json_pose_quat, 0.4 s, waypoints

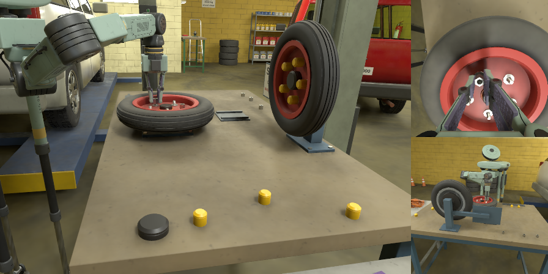R 573 150 102, 0 1 -100, 91 41 0, 16. Base. Camera 885 -872 357, -12 93 -35, 99 14 3
{"arm": {"position": [0.573, 0.150, 0.102], "rotation": [0.001, -0.542, -0.840, -0.002], "gripper": 0.016}, "base": [0.000, 0.000, 0.000]}

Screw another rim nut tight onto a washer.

{"arm": {"position": [0.573, 0.149, 0.100], "rotation": [0.003, -0.841, -0.542, 0.000], "gripper": 0.011}}
